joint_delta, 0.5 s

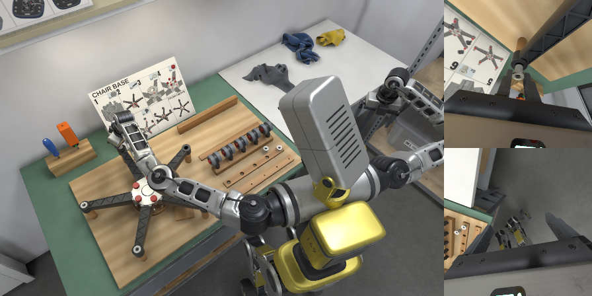R joints 134 89 -109 122 -76 110 -110, 300 -380 257, 0 0 -100, -57 -82 0, 110. L joints 80 50 -66 38 59 -74 -144, 588 588 153, 28 32 -91, -75 67 0, 24. Torso joints 377. Base. Camera -231 401 1124, 55 -18 -81, -31 -95 -1

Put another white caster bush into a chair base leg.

L479498503496502520503495 B500500500
